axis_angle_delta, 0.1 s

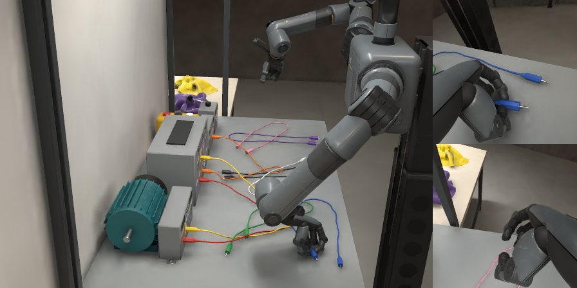R 411 -471 203, 36 5 -93, -29 -94 -17, 10, tips 17 28 108, 26 64 109, 6 44 75, -13 40 67. L 246 435 7, -23 30 -93, 66 74 8, 0, tips 14 -35 106, 25 -55 108, 6 -44 66, -13 -41 58. Base. Camera 388 1640 847, 9 -91 -40, -99 -11 1

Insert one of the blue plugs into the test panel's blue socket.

right position: 0.0 0.0 0.0; gripper: 1.0; thumb: 0.0 0.0 0.0; index: 0.0 0.0 0.0; middle: 0.0 0.0 0.0; ring: 0.0 0.1 -0.1
left position: 1.2 -1.5 3.3; rotation: 0.04 -0.13 -0.99 6.2; thumb: 0.7 -1.9 -1.0; index: -0.1 1.8 -1.3; middle: 0.0 0.0 -0.3; ring: 0.0 -0.1 -0.1
base: 0.0 0.0 0.0
